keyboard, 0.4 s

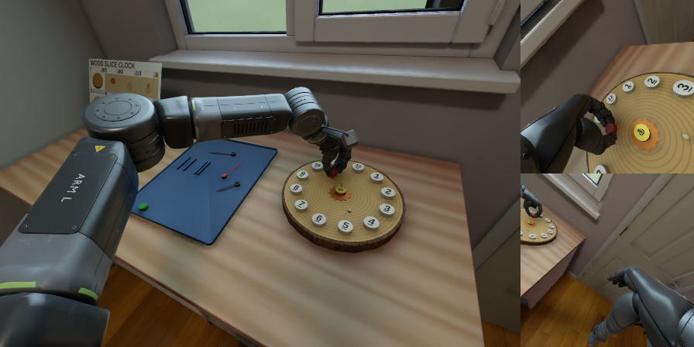R 431 105 -88, 0 100 1, 47 -1 88, 96, tips 15 -12 123, 21 106 124, 4 106 125, -13 107 122, -28 104 102. L 152 407 472, 0 100 0, -80 0 -60, 15, tips 16 -31 124, 24 -60 125, 7 -62 125, -10 -42 56, -22 -42 51. Base. Head 29 30. Camera 466, -6 65 76, 100 10 0

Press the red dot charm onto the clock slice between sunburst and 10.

L> f6 x14
